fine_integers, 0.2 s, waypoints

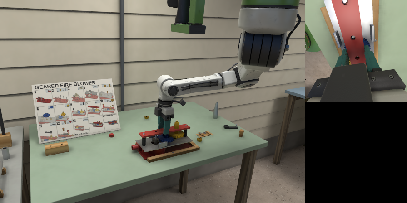R 741 69 107, 0 0 -100, 100 3 0, 42. Base. Camera -155 572 609, 85 -41 -33, -43 -90 4
74063,6905,10680,21907,22505,32,4169,0,0,0

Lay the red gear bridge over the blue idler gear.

74103,6883,10251,21904,22492,43,2975,-2,-6,0
